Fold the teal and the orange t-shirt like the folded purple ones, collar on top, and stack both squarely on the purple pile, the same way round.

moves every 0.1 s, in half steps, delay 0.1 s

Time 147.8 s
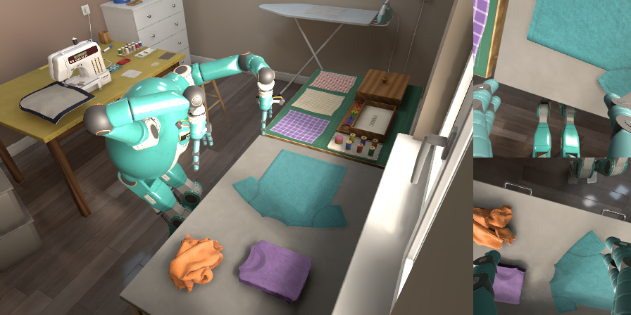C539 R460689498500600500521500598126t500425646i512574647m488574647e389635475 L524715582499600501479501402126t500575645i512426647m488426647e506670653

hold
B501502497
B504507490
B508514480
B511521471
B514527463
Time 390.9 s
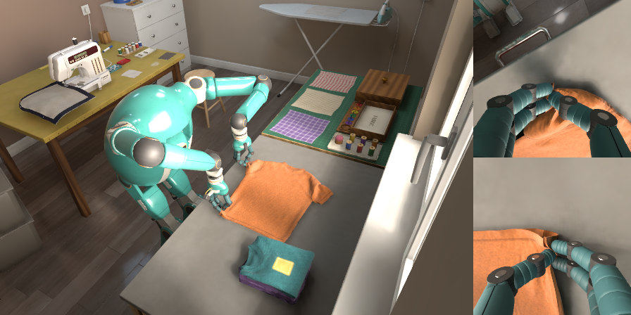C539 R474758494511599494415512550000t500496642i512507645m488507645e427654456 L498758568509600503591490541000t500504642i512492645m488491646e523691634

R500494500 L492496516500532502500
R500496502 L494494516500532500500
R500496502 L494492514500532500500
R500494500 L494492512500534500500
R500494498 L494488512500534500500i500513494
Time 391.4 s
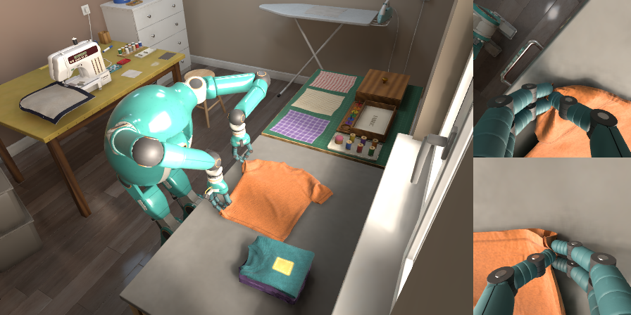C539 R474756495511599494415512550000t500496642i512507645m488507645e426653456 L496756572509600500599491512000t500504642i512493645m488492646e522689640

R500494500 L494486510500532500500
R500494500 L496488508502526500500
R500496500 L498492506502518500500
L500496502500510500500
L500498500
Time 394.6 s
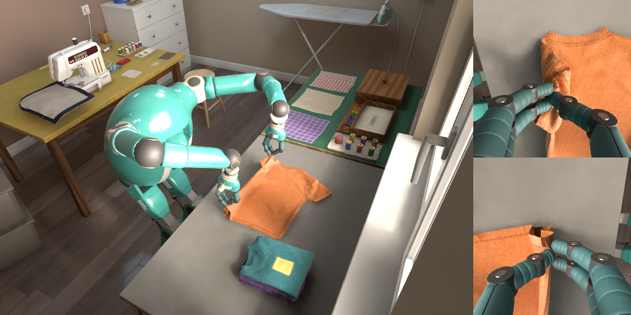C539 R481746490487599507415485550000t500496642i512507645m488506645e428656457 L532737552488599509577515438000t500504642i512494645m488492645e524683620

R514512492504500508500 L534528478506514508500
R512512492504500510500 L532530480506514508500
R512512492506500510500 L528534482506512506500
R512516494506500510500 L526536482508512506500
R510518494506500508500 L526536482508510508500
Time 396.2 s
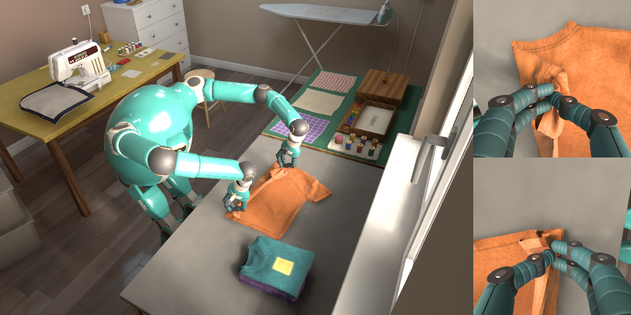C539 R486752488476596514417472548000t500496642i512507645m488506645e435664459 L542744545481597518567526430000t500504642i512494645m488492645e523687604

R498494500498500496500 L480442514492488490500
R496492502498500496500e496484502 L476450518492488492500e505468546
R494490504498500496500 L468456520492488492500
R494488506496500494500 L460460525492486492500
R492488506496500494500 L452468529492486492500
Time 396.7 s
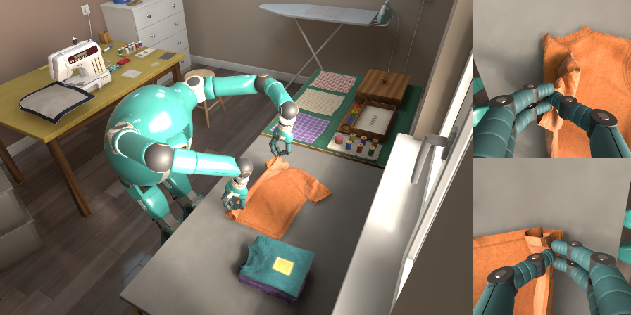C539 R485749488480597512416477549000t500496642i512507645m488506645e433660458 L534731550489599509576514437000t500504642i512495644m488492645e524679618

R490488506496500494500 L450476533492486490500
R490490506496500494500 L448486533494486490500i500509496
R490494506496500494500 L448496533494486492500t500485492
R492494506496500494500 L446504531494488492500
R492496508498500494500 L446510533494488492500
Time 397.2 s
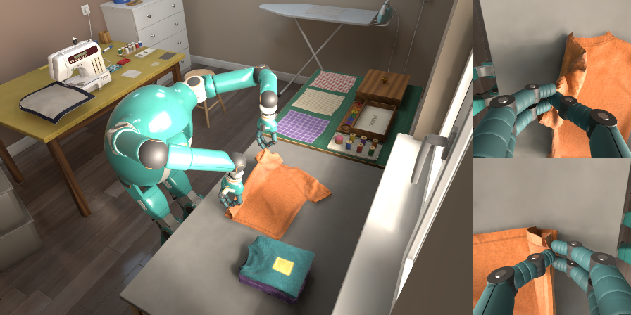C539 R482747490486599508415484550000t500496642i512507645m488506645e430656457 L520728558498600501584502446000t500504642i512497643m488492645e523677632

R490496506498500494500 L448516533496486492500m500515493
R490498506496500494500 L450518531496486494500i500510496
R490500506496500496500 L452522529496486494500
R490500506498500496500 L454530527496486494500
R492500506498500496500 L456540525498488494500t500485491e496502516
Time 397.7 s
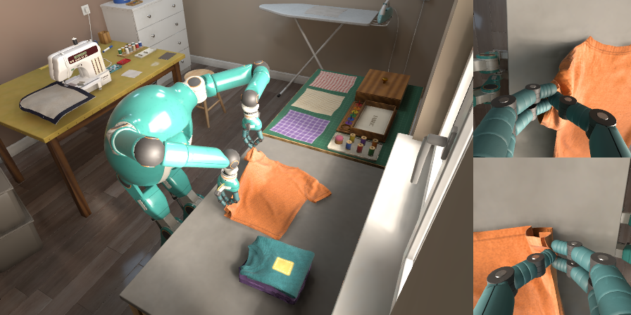C539 R480747492491599506414489550000t500496642i512507645m488506645e427654457 L507734567506600497590494458000t500504643i512497644m488492646e521677641

R492502506496500496500 L460546521498488494500e498508508
R490504508496500496500 L466550520496488494500
R490504506498500496500 L472554518496488496500t500485492m500516493
R492508504498500496500 L480556512498490496500
R494510502 L488554506498492496500
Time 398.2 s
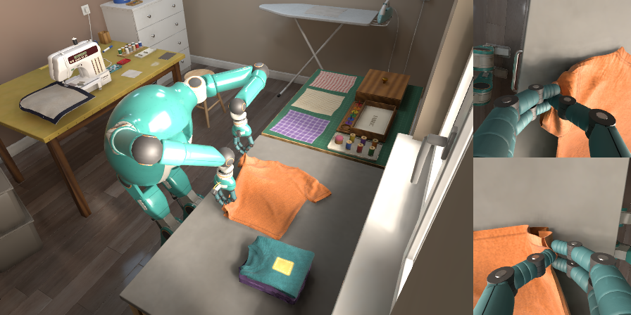C539 R477748493495600503414494550000t500496642i512507645m488506645e426652457 L498748572511599496594488468000t500503643i512501642m488492646e521682643

R498512502 L502542498498494496500
R502508500 L514526492t500485491i500507496m500517492
R502504498 L514512492
hold
hold
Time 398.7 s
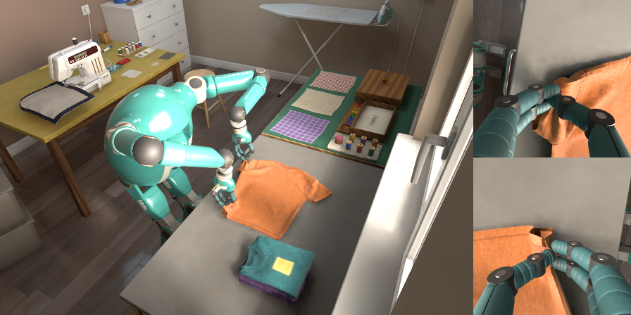C539 R477749493495600503414494550000t500496642i512507645m488506645e427653457 L500754570513599495595486471000t500503643i512501642m488492646e521686642

hold
hold
R502500500 L502498502502502506500
L504492502506504514500
R502498500502500502500 L510488500510504522500
R502498498504500504500 L514486498512506528500
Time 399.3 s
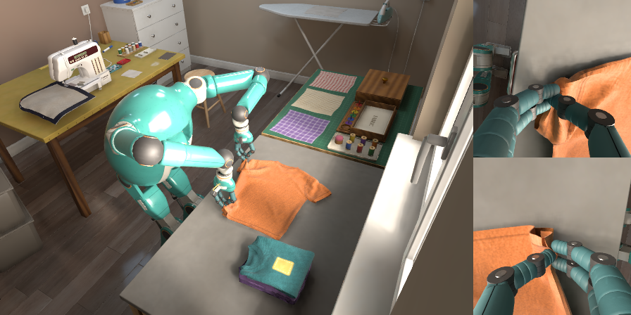C539 R478749493494600503414494550000t500496642i512507645m488506645e427653457 L500753571504600499595496468000t500503643i512501642m488492646e521685642

R504498498504500506500 L518488494512508532500
R504498498504500506500 L522490492512508532500
R506498496504500508500 L528492490512506530500e506500476
R508498494504500508500 L534492486512506530500
R510498494504500508500 L538494483510508526500
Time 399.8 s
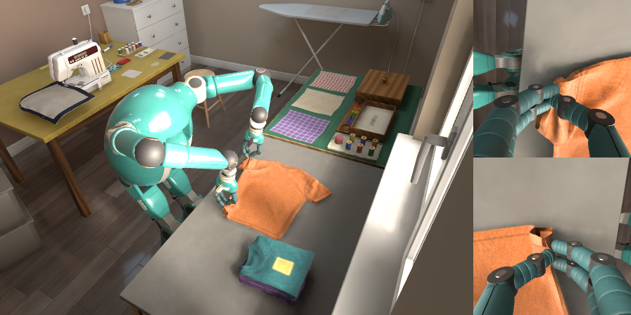C539 R479749492488599507414486550000t500496642i512507645m488506645e428655457 L507750569475596510589527464000t500503643i512501642m488492646e522686637

R508500494504500508500 L538500481510510522500
R510502494506500508500 L538502479508510516500
R510504492506500508500 L538500479508510514500
R510504492504500508500 L540500477508510512500
R510504494504500508500 L542502477506508510500
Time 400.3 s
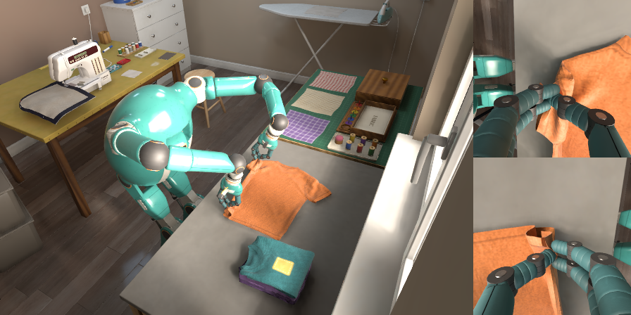C539 R481749491481598511416478549000t500496642i512507645m488506645e431658457 L516749564461590520580543459000t500503643i512501642m488492646e524689627

R510504494504500506500 L540502477502508504500
R510506494504500506500 L538502477500508500500
R508506494502500506500 L538502477500510500500
R508508494502500506500 L538504479500508500500
R506506494502500504500 L530504482500506498500
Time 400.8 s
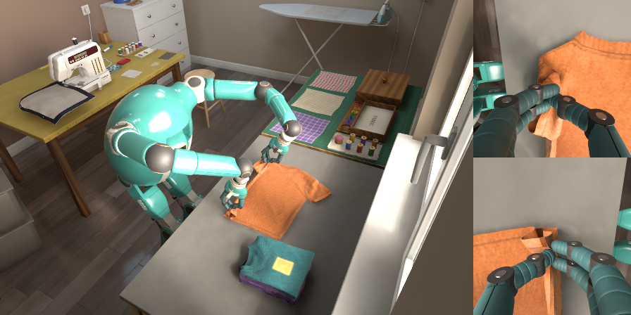C539 R484750489475596514417471548000t500496642i512507645m488506645e435663459 L527750557460588525575547453000t500503643i512501642m488492646e524691612

R504504498502500504500 L520504488500506498500e498490476
R502502500 L510502494
L504500498
hold
L500500500
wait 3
R502500500 L506500496500502500500
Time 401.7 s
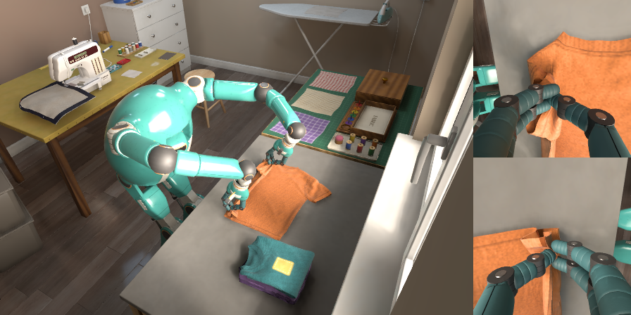C539 R484751489473595515418469548000t500496642i512507645m488506645e436664459 L530751555461588526574547451000t500502643i512501642m488492646e524690609

R502502498 L512502492500504500500
R504504498502500502500 L518504488500506498500
R504506496 L524506484500506498500
R506506496 L526506482498508498500
R506508496500500502500 L524506482498508498500
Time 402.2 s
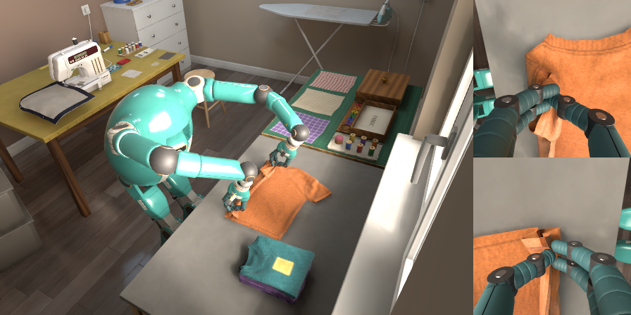C539 R485752488472595516418468548000t500496642i512507645m488506645e437665460 L535752552463589527572546448000t500502643i512501642m488492646e523690604

R506508498502500502500 L526506484498508498500
R506508496502500502500 L524508484498508498500
R504506496i500486493 L520508486498508496500
R502504498500500502500 L514504490
L508502496
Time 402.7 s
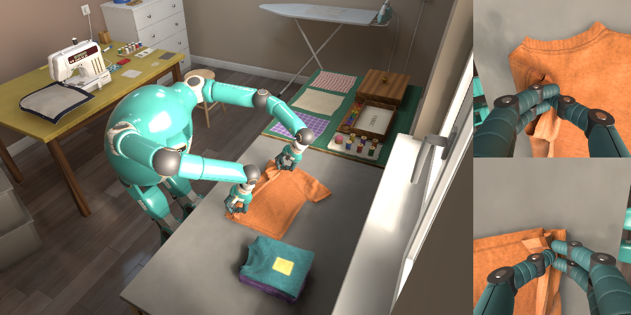C539 R487754488470594517419466547000t500496642i512507645m488506645e439668460 L541753548467590528569544442000t500502643i512501642m488492646e521691594

R500502500
hold
hold
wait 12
R500504500500500498500 L500504500498500498500
R498508502498500494500 L498510502496500494500
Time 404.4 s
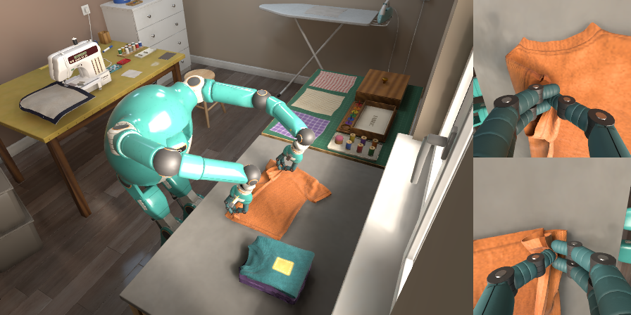C539 R487754488471594517419466547000t500496642i512507645m488506645e439668460 L541754548467590528569543442000t500502643i512501642m488492646e521691595

R496508502496500494500 L498514502494500494500
R498506500496500494500 L498512502494500494500
R498504500 L498508502
R500502500
hold
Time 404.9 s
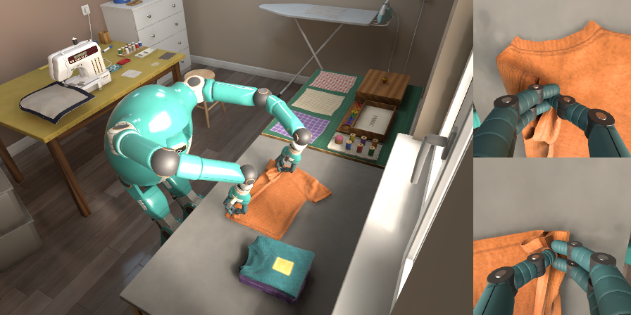C539 R486756488475596515417471548000t500496642i512507645m488506645e437667459 L541757548471593525571538440000t500502643i512501642m488492646e522692599

hold
R500500502498500496500 L500500500496500496500i500507497
R498500502496500494500t500509495i500490496m500491496 L500500500494500492500t500491495i500502499m500512495
R498500500496500492500t500498500i500499499m500500499 L498500502492500492500t500503500i500493502m500502499
R498500500496500492500t500490503i500506501m500507501 L498498502492500492500t500510503i500488504m500497501
R500500498496500494500t500487503i500510501m500510501 L500498500494500492500t500515503i500485504m500491501
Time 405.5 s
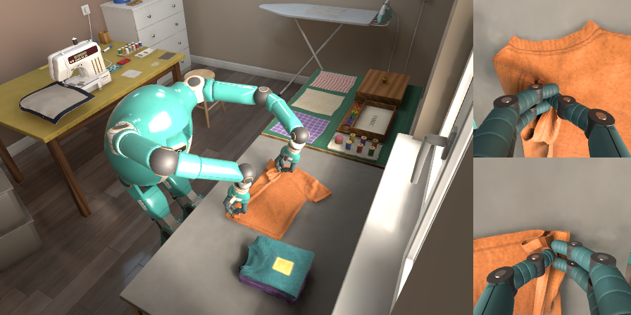C539 R486756488479597513416476549000t500494643i512507645m488507645e436665459 L541757549476595520572532439000t500504643i512499643m488492646e523691604

R500500500496500494500t500489503i500508502m500509502 L500498500494500492500t500512503i500490503m500494501
R500500500494500492500t500492501i500508501m500508501 L498500500492500492500t500510501i500490501m500492500
R498500502494500492500 L498500500492500492500t500503500i500496500m500497500
R498500502496500492500t500495500i500505500m500505500e492484500 L498500502494500492500t500505500i500493500m500494500
R500500500496500492500 L500500502494500492500t500503500i500496500m500496500
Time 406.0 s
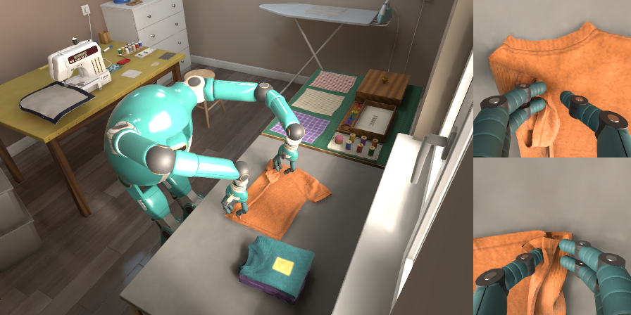C539 R486756488486599508415484550021t500481646i512518647m488519647e434662458 L541756549483598514574522437018t500519646i512483647m488483647e524690610

R500498500496500492500t500495500i500505500m500505500 L500500500492500492500t500506500i500493500m500494500
R500500500496500494500 L498500500492500492500t500503500i500497500m500497500
R500500500496500494500t500495500i500505500m500505500 L498500502494500494500t500505500i500494500m500494500
R498500502496500494500i500504500 L500500502494500494500t500504500
L500500500
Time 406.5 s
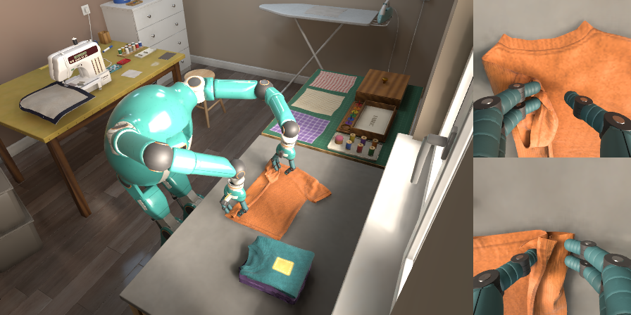C539 R486756488492600504414491550034t500474646i512524647m488525647e433660458 L541757549490599508576513436032t500525646i512476647m488476647e524689615

R500500500500500498500 L498500500498500498500
hold
hold
hold
R498498500498500496500 L496492500496500496500
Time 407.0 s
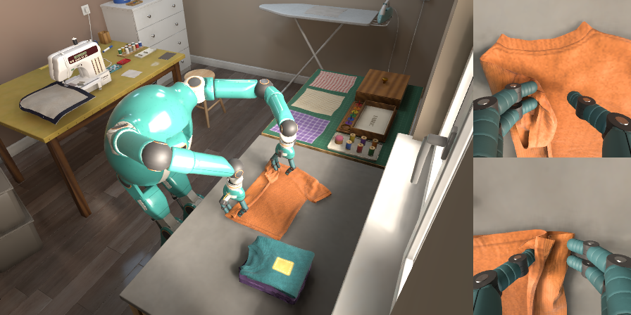C539 R486756488494600504414493550037t500473646i512526647m488526647e432659458 L541757549492599507576510436037t500528646i512474647m488474647e524689616

R498494500494500492500 L492484498492498492500
R498490500492500488500 L484476498488496486500
R496490500490500484500 L476476496486496482500
R496492500490500484500 L470482496486496482500
R498494500492500486500 L466492496486494484500
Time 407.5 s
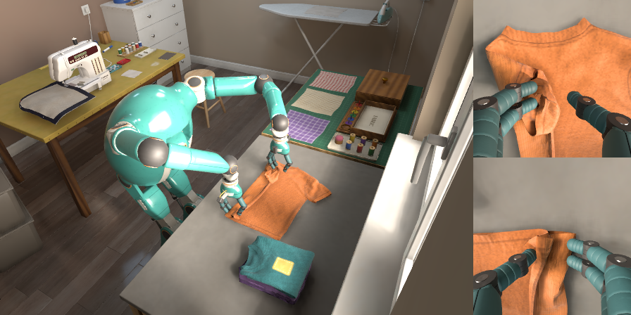C539 R486754488506600497414506550037t500472646i512527647m488526647e429654458 L536751548505600496578494438037t500528646i512474647m488474647e524686624

R500496500492500488500 L462500495488494486500
R498496500494500488500 L460502495488496486500
R498496502494500488500 L462504493490496486500
R498496500492500488500e498482508 L466506492490494486500e500498502
R502496496490500484500 L474512488488494484500
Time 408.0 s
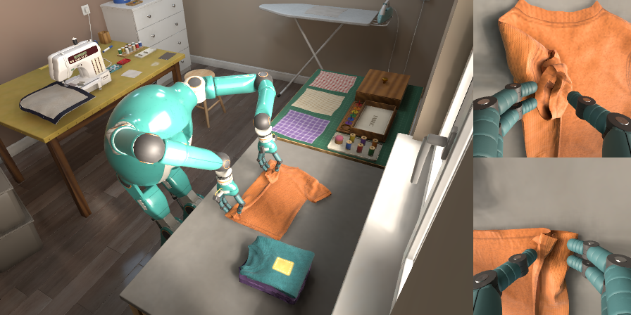C539 R486753488516598491415518550037t500472646i512527647m488526647e428652458 L527752546518598487579478443037t500528646i512474647m488474647e524686628

R506496494488500480500e494496498 L482516484486496482500
R510498492490500484500 L494512484490498486500
R516502490496500492500e498516490 L510502482
R518506490 L528498482498500498500
R520508488 L536498480
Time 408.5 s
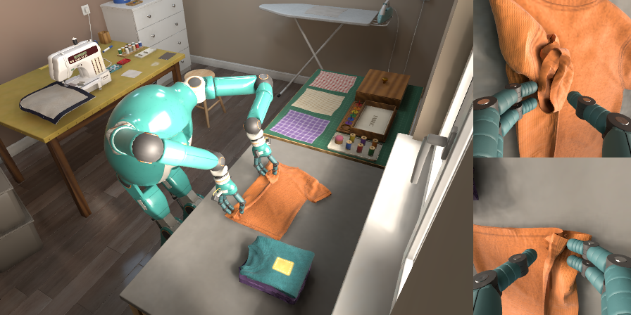C539 R489753485527595484418532548037t500472646i512527647m488526647e427652457 L527754541530593480577464447037t500528646i512474647m488474647e524688625

R522504490 L536496480
R518504490 L534494480
R518502488 L532492482
R520502488 L530494482
R520502488498500498500 L530496482
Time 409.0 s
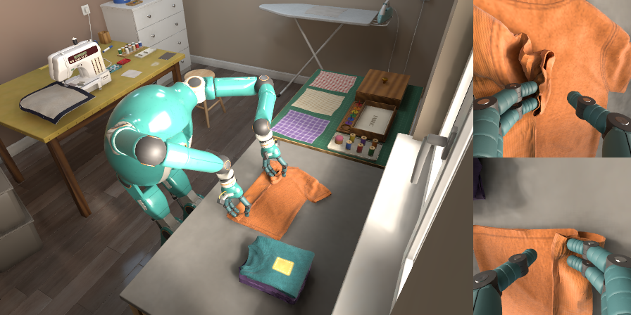C539 R494754482527595484418532548037t500472646i512527647m488526647e429654458 L535752537529593480577464447037t500528646i512474647m488474647e524688623

R520502488 L530498482
R520502486500500500500 L530500482
R522502486 L530504482e500498482
R524502486 L530508482
R524502486 L532508482
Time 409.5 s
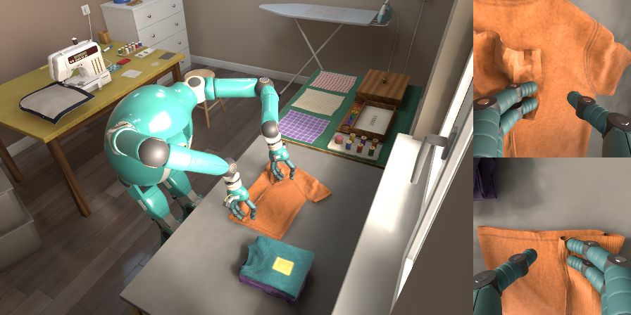C539 R500754479528595484418532548037t500472646i512527647m488526647e431656458 L544753531529593480577464447037t500528646i512474647m488474647e524688617

R524502486 L530510482
R526502486 L530508482
R524498486 L526504484
R522492486 L524496486
R520480488e504490508 L520482488
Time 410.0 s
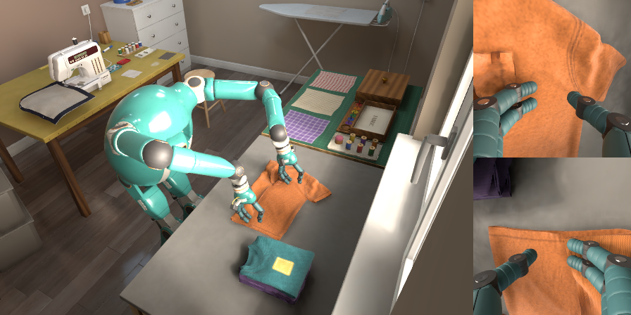C539 R506754475528595484418532548037t500472646i512527647m488526647e433659459 L551755527529593480577464447037t500528646i512474647m488474647e524690613

R516472490e500486506 L516472490
R512470494 L512470494
R508478494 L508476496
R504488498 L502486498
hold
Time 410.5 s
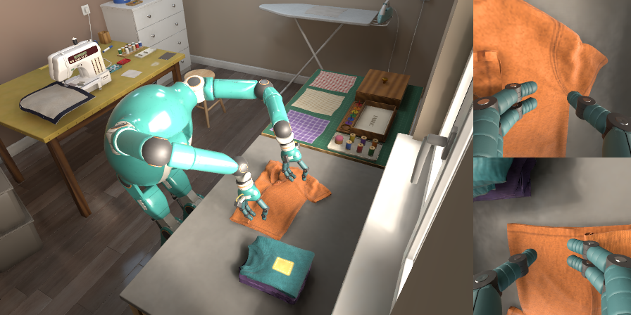C539 R510748473528595484418532548037t500472646i512527647m488526647e433656460 L555748525530593480577464447037t500528646i512474647m488474647e524687610

L500500500
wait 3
B504500500
B516500500
R502502498 B532500501
B546500501
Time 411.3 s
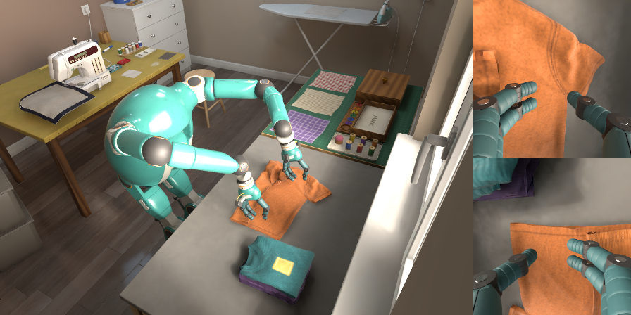C539 R512747472528594483419533548037t500472646i512527647m488526647e438656456 L558747523530593480577464447037t500528646i512474647m488474647e530687607

B551500502
B548500501
B538500501
B523500501
hold
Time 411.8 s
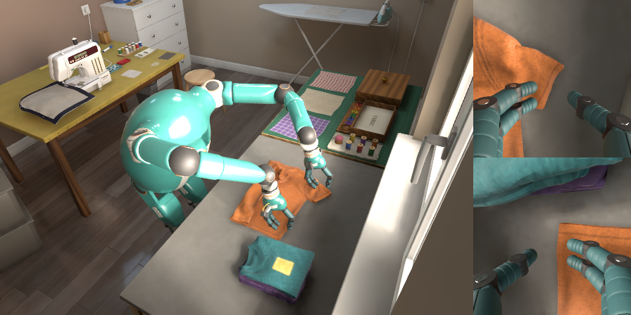C539 R534748460528595484418532548037t500472646i512527647m488526647e456656446 L579749512529593480577464447037t500528646i512474647m488474647e547687597

hold
hold
hold
hold
hold
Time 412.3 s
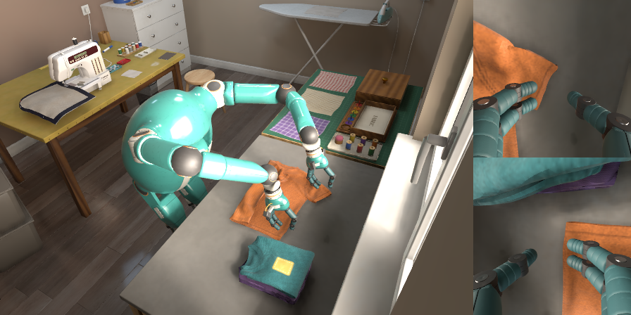C539 R535748460528595484418532547037t500472646i512527647m488526647e458656445 L580748512530593480577464448037t500528646i512474647m488474647e548687597

hold
R498500502502500504500 L500500502504504504500
R496502502506500510500 L502502500508510508500
R496504502508500516500 L502504500514514514500
R494506504510500518500 L502508500518518518500
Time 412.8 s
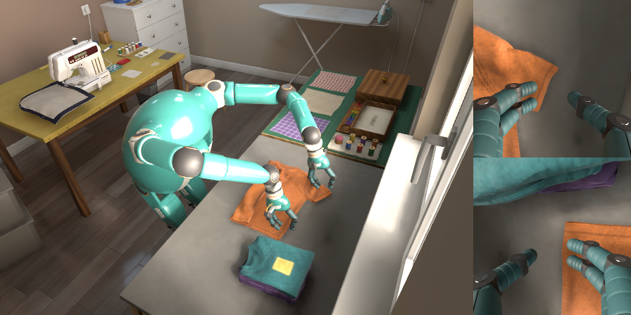C539 R534748460523596486417527548037t500472646i512527647m488526647e459658446 L580749512525595483576470443037t500528646i512474647m488474647e548687594

R494510504512502520500 L502510500518520520500
R494512504514502520500 L502514500518522520500
R496516504514500522500 L502518500518522520500
R496518502512500520500 L500522500518520520500
R496526502510500518500 L500528500516518516500
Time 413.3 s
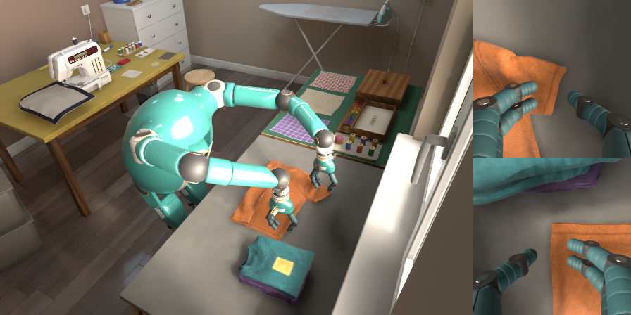C539 R532751461504600498414505550037t500472646i512527647m488526647e464665447 L580752512504600496567495426037t500528646i512474647m488474647e545689580

R498532502508500516500 L500534498514514510500
R498532502506500512500 L500534500512510508500
R498526500504500508500 L500530500508508506500
R498514500 L500516500
hold
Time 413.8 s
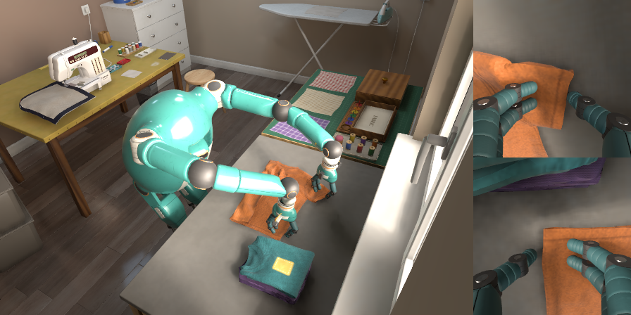C539 R531758462493600504414492550037t500472646i512527647m488526647e467672449 L580760513495600506559508419037t500528646i512474647m488474647e541693571

R500500500
hold
hold
R500502500 L500502500
R500504500 L500504500
hold
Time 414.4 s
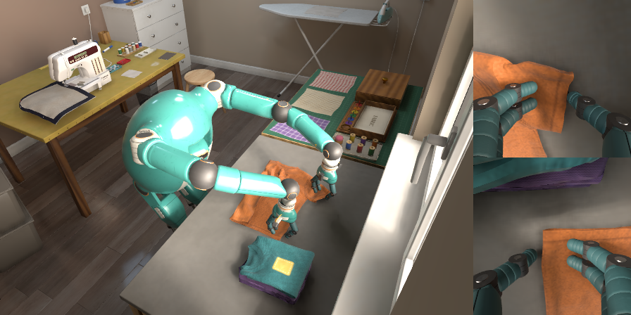C539 R531759462493600504414492550036t500473645i512527647m488526647e468672449 L580761513495600507558508419037t500528646i512474647m488474647e541693570

L500502500
hold
hold
L500502500t500499500
L500504500
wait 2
R498498502
R496494504
R494494504
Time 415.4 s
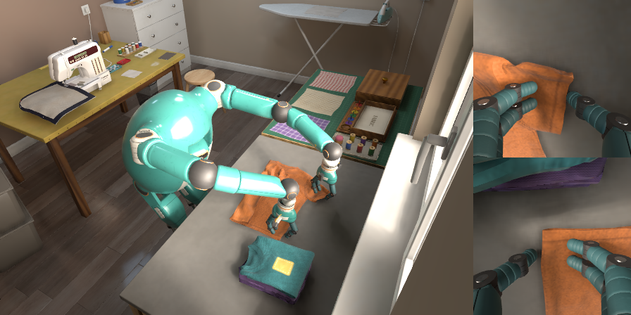C539 R531759462493600504414492550037t500473645i512527647m488526647e467672449 L580761512495600506558508419036t500527646i512474647m488474647e541693570

R492498504
R494506502
R498508500
R500508500
Lt500500499
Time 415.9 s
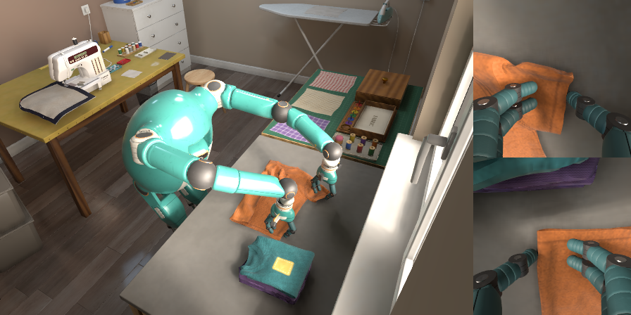C539 R530759462493600504414492550036t500473645i512527647m488526647e467671448 L580761513495600506558508419036t500527645i512474647m488474647e541693570

hold
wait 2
R500504502502500502500i500499500 Lt500497501i500503500m500503500
R498504502t500506499i500494499m500495499 L498502502502500500500t500494499i500506499m500506499
Rt500514496i500488497m500488497 Lt500485496i500513497m500513497
R496504504t500522492i500482494m500483495 L498504504502500502500t500478492i500519494m500518494
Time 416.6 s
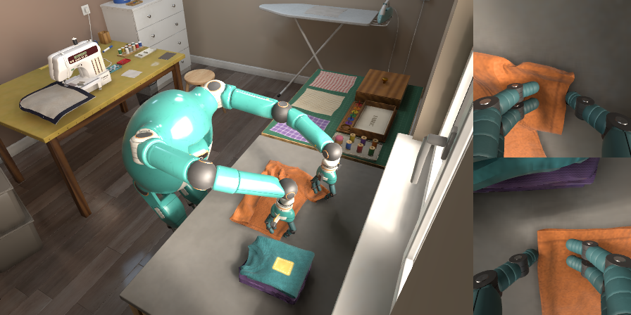C539 R530759463493600504414491550026t500478644i512521646m488522646e467672448 L579761513495600507558509419025t500521644i512479646m488479646e541694570

R496502504502500502500t500520492i500484494m500484495 Lt500481493i500516495m500516495
Rt500514495i500488496m500488496 L498500502t500487495i500512496m500512496
R498502500i500492498m500492498 Lt500494499i500507499m500507499
R498502502i500493499m500492499 L500500502502500500500t500496500
R496502502500500502500t500507498i500492498m500491498 L500500502
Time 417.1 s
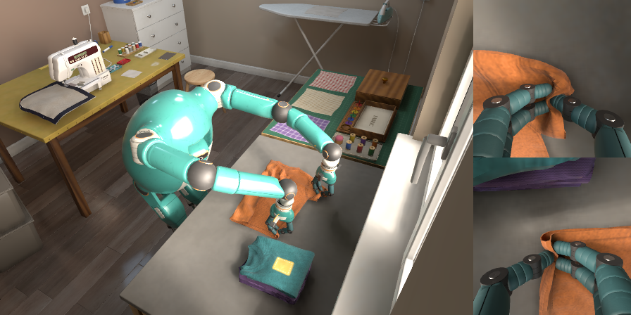C539 R529760463492600505414490550000t500494639i512509643m488510643e467672448 L579762514494600508558510419000t500506640i512492643m488492643e541694570

Rt500509497i500492498m500490497 L498500502t500494498i500507498m500507498
R498500502t500510496i500491497m500490496 L498502504500500502500
R498500502t500511496i500490497m500489496 Lt500491497i500509497m500509497
R498500502502500502500i500489496 L498500502502500502500t500489496i500511496m500511496
R496502502t500511495m500490496 L498500502t500488495
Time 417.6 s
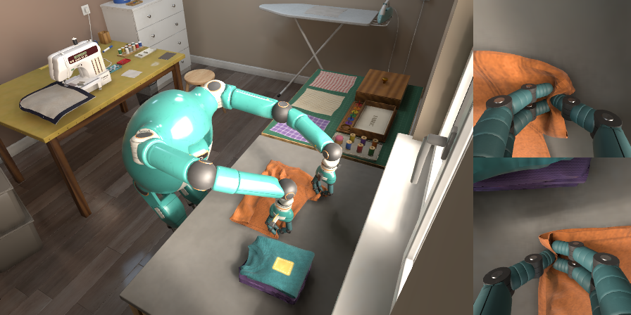C539 R528760464490599506414489550000t500495641i512508644m488507644e467672448 L578762514493599509558511419000t500506641i512493644m488493644e541694570

Rt500512494i500488495 L498502502t500488494i500512495m500512495
R498502500m500489495 Lt500487493i500513494m500513494
hold
R498502500
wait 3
R500494500498500496500 L500490502496498496500
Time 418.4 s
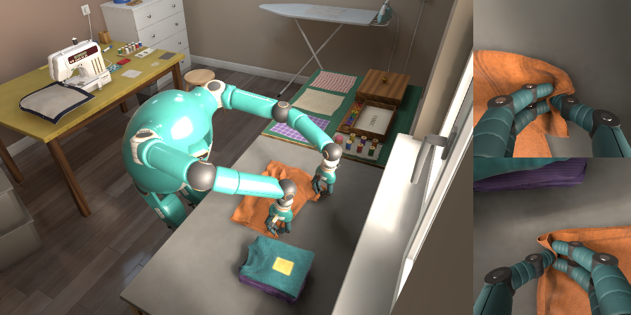C539 R527760464490599506414488550000t500495641i512508644m488507644e466672448 L578762514493599509558512419000t500506641i512493645m488493645e541694571

R498488502494500490500 L500480502492494492500
R498480502490500484500 L498470504486488488500
R496478502488500480500 L496466506480486486500
R494480502488500478500 L494468508478484482500
R494482504488500478500 L490476510480484480500
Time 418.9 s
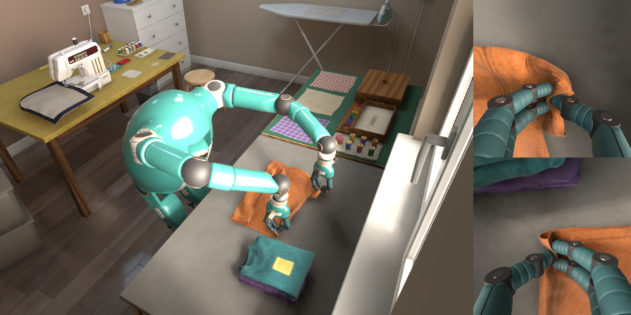C539 R527756464503600498414503551000t500495641i512508644m488507644e461664445 L578755515503600498565496424000t500506642i512493645m488493645e547689587

R494486504488500480500e482462500 L486482510480484480500
R494488504488500480500e488462506 L484486512480484482500
R492488504488500480500e486466504 L476488516480482480500
R490488506488500480500e486472502 L470488520480482480500
R488492508488500480500i500488495 L464492524482482480500
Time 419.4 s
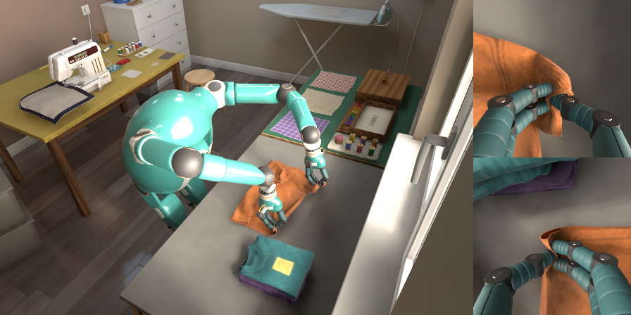C539 R526752465522597487417526549000t500495641i512508644m488507644e456654445 L574751518524595482573470439000t500506642i512493645m488493644e549687604

R488496508488500482500 L460496525482482482500
R488498506490500486500t500513494 L460500523488484488500
R488500506494500488500m500489495 L462500523494486492500
R490502506496500490500i500487494 L462500521496486494500
R490502506494500492500t500513493m500488495 L460502521496486494500
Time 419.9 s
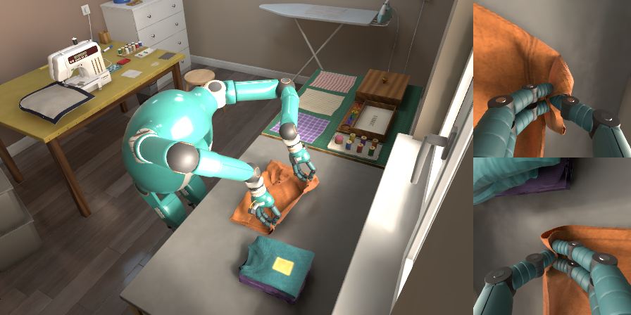C539 R523751467536591479422542546000t500495642i512508645m488507644e454652445 L564749525540588476576453454000t500506642i512493645m488493644e548687613

R490500506494500492500i500486494 L462502523498486496500e500498504
R490500506496500492500 L462502523498486496500e500496502
R490502506496500494500 L462500521498486496500
R490502506496500494500t500514493m500487494 L462500521498486498500
R490504506496500494500e502498502 L462504521500488498500
